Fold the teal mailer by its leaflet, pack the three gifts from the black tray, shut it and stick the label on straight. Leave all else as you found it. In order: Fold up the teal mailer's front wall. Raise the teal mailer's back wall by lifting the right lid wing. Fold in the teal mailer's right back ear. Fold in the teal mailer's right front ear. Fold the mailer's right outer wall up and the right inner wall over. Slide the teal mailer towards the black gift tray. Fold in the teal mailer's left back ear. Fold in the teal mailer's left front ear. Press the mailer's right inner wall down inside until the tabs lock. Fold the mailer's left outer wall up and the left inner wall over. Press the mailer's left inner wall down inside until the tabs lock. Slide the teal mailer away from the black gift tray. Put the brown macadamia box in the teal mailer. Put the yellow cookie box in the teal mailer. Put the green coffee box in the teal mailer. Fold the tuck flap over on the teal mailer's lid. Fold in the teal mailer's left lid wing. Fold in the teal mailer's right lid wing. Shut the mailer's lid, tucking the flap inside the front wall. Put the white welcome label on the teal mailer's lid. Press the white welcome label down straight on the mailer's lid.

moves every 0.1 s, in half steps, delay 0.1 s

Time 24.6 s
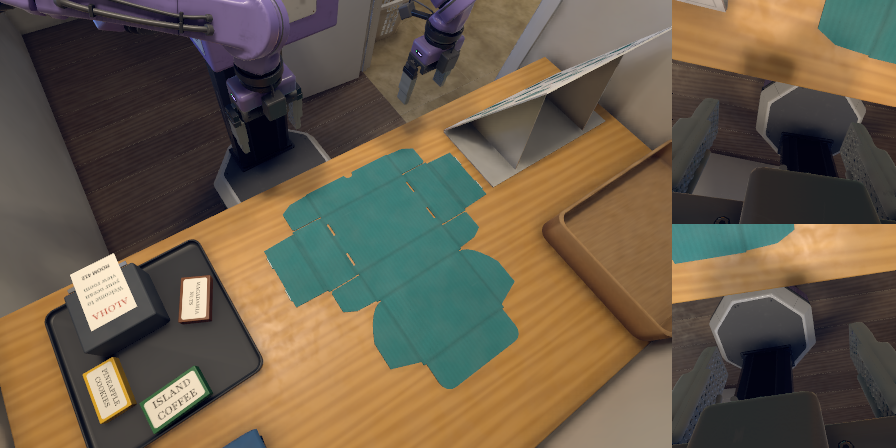C564 R482634357500600500417500444094e399566359 L561647403500600500417500444094e578562480

hold
R500496500 L500496500
R500484500e500484500 L500484500e500484500
R500466500e500466500 L500466500e500466500
R500448500e500450500 L500448500e499450502
R500434500e499442502 L499434502e498442503
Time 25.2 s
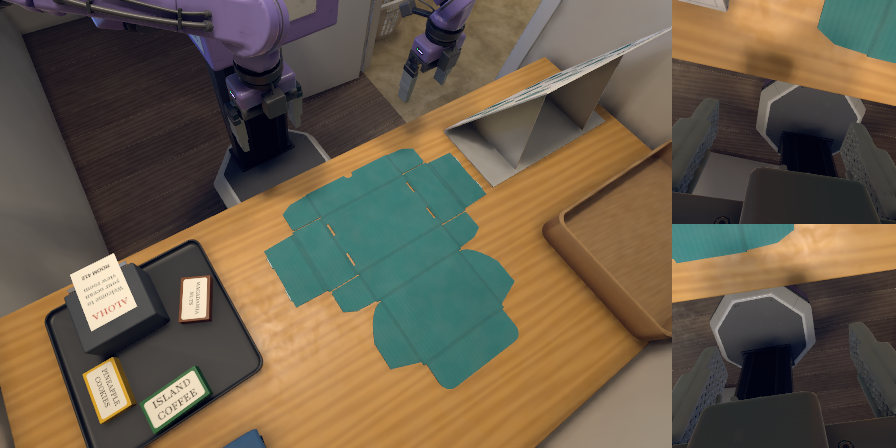C564 R482632357500600500417500444094e399565359 L561645403500600500417500444094e578560480

R500432500e499440502 L499432502e498440503
R500434500e499440502 L500434500e498440503
R499442502e500442500 L500442500e500442500
R500444500e500442500 L501444498e500442500
